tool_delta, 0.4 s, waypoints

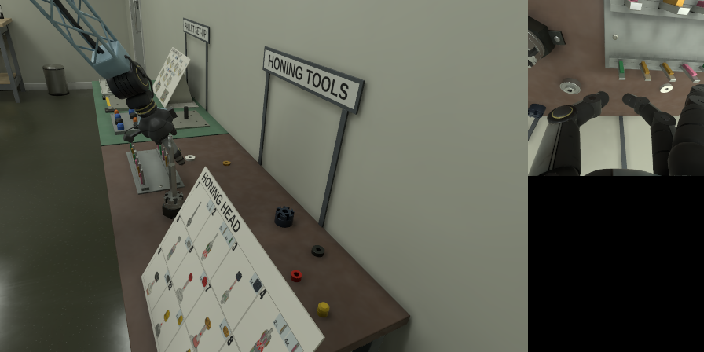R -242 468 948, 37 89 26, -48 -6 88, 22, tips 0 -24 176, 30 122 159, 0 21 178, -30 125 157. Camera 580, 4 48 88, 100 -9 0

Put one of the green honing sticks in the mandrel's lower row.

R530511520500499500501t500501500i500503497m500499500r500501500
